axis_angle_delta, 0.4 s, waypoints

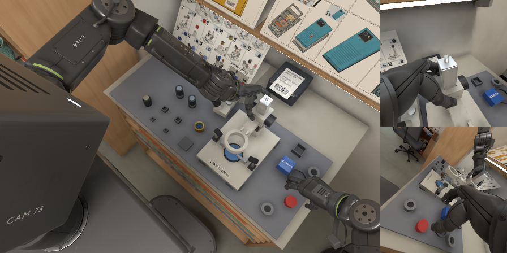R 420 -248 128, 1 10 -99, 12 99 10, 58, tips 13 4 104, 20 75 105, 6 75 105, -9 34 55, -18 33 50. L 545 -12 170, -1 -56 -83, -100 -1 2, 64, tips 13 -1 104, 20 -77 106, 5 -78 105, -8 -34 51, -18 -33 46. Base. Camera 144 -141 883, 28 32 -91, 68 -73 -5

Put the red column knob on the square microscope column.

right position: 0.6 -0.8 -7.0; rotation: -0.59 0.00 0.81 9.1; gripper: 5.8; thumb: 0.0 0.0 0.0; index: 0.0 0.0 0.0; middle: 0.0 0.0 0.0; ring: 0.0 0.0 -0.1; little: 0.0 0.0 0.0
left position: -1.9 4.6 5.1; rotation: 0.34 -0.39 -0.86 11.2; gripper: 5.9; thumb: 0.0 -0.1 0.0; index: 0.0 0.3 0.0; middle: 0.0 0.2 0.0; ring: 0.0 0.0 0.3; little: 0.0 0.0 0.1
base: 0.0 0.0 0.0
